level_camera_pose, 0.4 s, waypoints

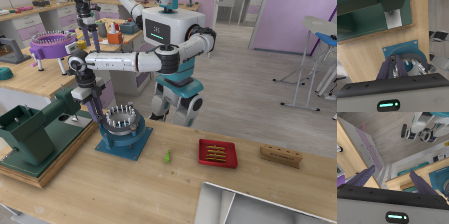R -447 382 1062, 0 100 0, 66 0 -75, 128. L -302 516 581, 0 100 0, 37 0 93, 22. Base. Camera 685, 1 64 77, 100 -2 0
R388596516500600500566500425128 L425629395500600500537500593022 B500500500

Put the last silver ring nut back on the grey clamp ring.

L425631395500600500554500584000
